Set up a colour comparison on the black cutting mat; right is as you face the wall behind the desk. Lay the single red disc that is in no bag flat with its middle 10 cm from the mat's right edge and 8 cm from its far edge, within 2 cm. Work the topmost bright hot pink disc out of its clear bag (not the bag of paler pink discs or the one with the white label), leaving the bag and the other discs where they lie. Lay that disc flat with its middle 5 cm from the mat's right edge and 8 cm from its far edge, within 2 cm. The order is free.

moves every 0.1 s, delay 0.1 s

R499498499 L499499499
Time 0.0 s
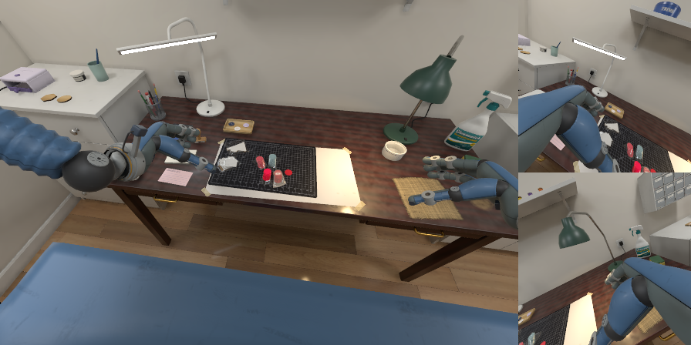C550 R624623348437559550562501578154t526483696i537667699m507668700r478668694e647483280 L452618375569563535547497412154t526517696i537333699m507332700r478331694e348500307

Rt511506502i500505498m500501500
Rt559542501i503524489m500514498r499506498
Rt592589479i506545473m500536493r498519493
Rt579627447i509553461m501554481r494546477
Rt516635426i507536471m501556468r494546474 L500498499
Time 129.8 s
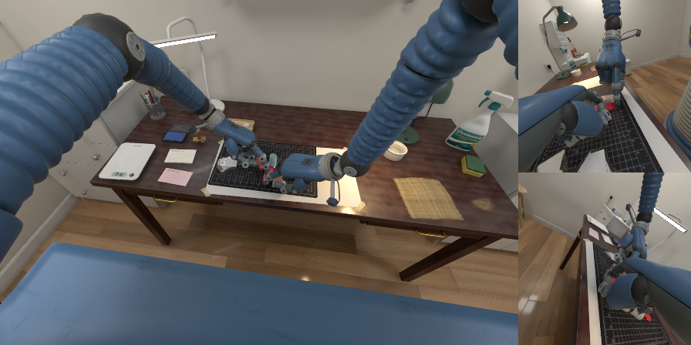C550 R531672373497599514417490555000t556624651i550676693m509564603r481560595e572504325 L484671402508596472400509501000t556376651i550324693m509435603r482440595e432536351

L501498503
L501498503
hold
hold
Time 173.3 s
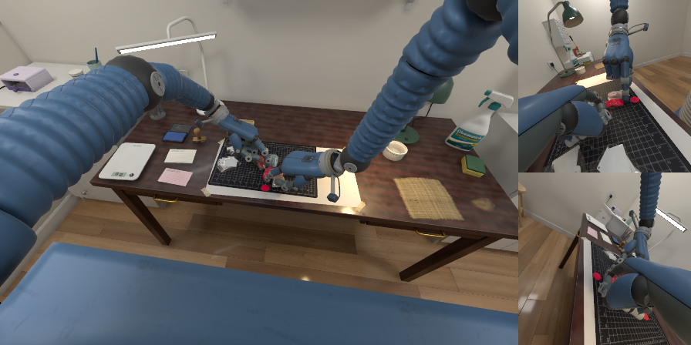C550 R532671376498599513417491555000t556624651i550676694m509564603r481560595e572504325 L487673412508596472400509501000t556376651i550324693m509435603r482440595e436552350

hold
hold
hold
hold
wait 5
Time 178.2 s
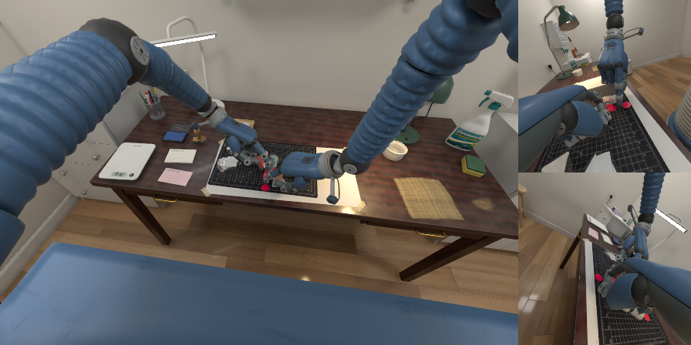C550 R532671374498599513417491555000t556624651i550676694m509564603r481560595e571503324 L486670404508596472400509501000t556376651i550325693m509435603r482440595e433538351

hold
hold
hold
L500499498
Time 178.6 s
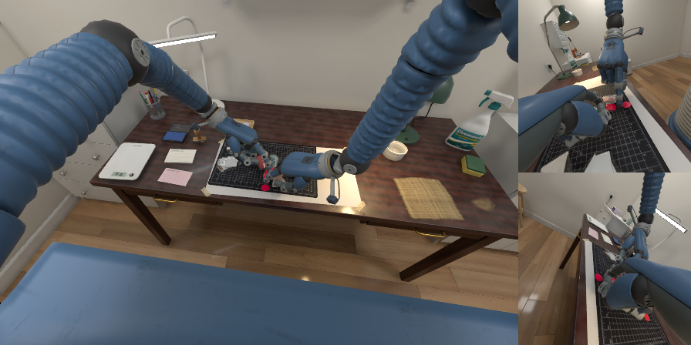C550 R532671374498599513417491555000t556624651i550676694m509564603r481560595e571503324 L486670404508596472400509501000t556376651i550325693m509435603r482440595e433538351

hold
hold
hold
hold
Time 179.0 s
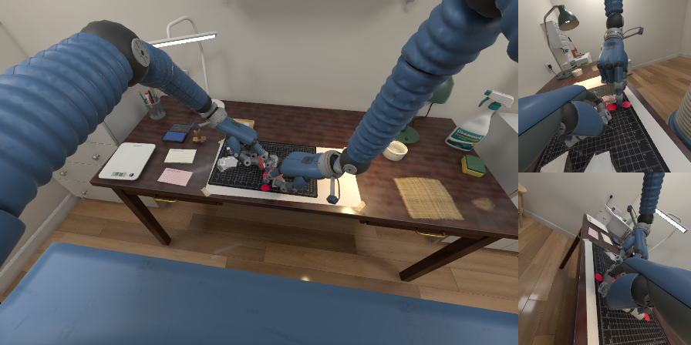C550 R532671374498599513417491555000t556624651i550676694m509564603r481560595e571503324 L486671404508596472400509501000t556376651i550325693m509435603r482440595e433538351

Li500500501
hold
hold
Li500499500
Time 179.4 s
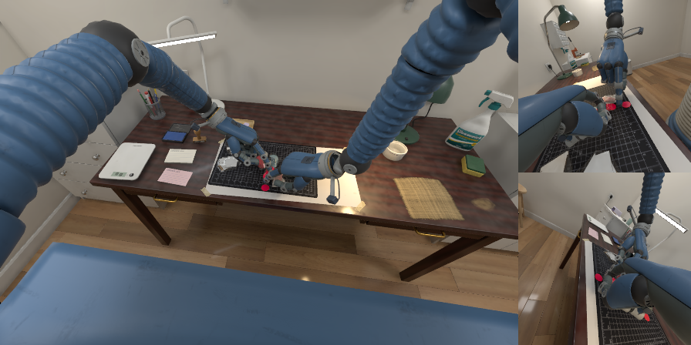C550 R532671374498599513417491555000t556624651i550676694m509564603r481560595e571503324 L486671404509596472400509501000t556376651i550324694m509435603r482440595e433538351

Li500498499
Li500498499
Li500501500
hold
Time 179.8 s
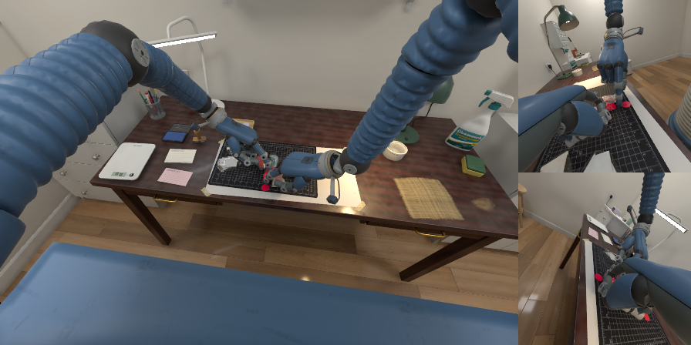C550 R532671374498599513417491555000t556624651i550676694m509564603r481560595e571503324 L486671404508596472400509501000t556376651i550322693m509435603r482440595e433538351

Li500501500
Li500501500
Li500501500
hold
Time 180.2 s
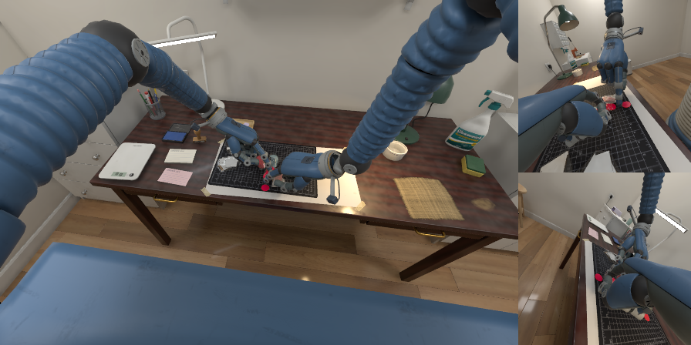C550 R532671374498599513417491555000t556624651i550676694m509564603r481560595e571503324 L486671404508596472400509501000t556376651i550324693m509435603r482440595e433538351

Li500501500
hold
hold
hold
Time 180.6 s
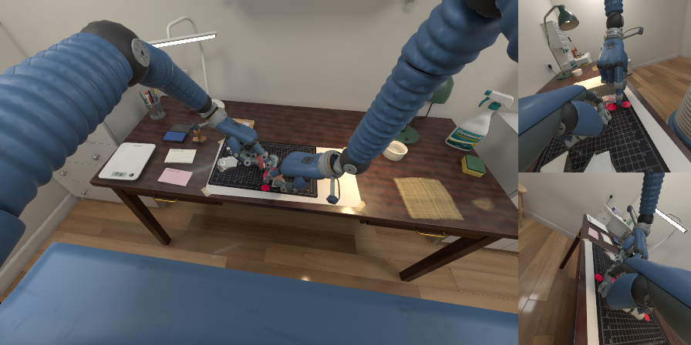C550 R532671374498599513417491555000t556624651i550676694m509564603r481560595e571503324 L486671404508596472400509501000t556376651i550324693m509435603r482440595e433538351

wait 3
Li499501501
hold
hold
R500500499
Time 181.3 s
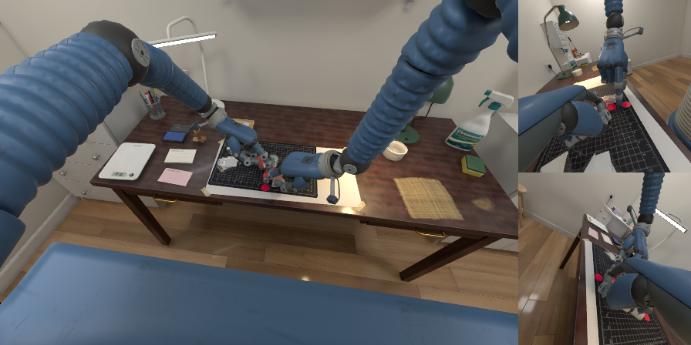C550 R532671374498599513417491555000t556624651i550676694m509564603r481560595e571503324 L486671404509596472400509501000t556376651i550325694m509435603r482440595e433538351

L501499498
R500501500 L501500498
R500501500
hold
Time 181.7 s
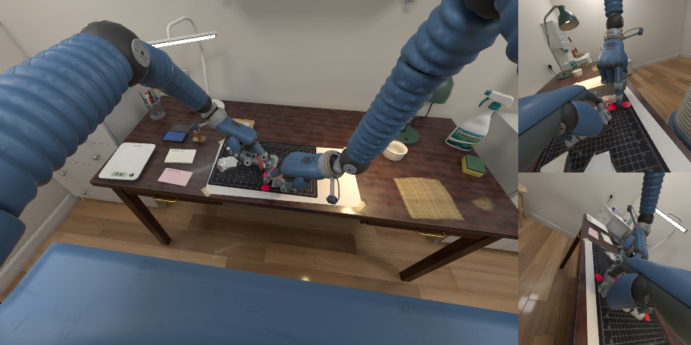C550 R531671374498599513417491555000t556624651i550676694m509564603r481560595e571503325 L486671404509596472400509501000t556376651i550325694m509435603r482440595e433538351

hold
Li500500499
hold
hold
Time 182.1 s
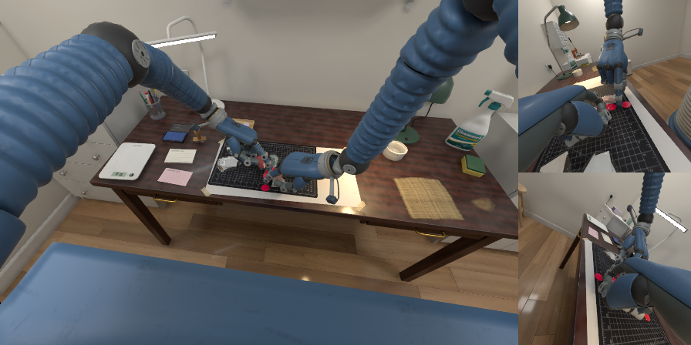C550 R531672375498599513417491555000t556624651i550676694m509564603r481560595e571504325 L486671404509596472400509501000t556376651i550324693m509435603r482440595e433538351

hold
Li500502501
hold
hold
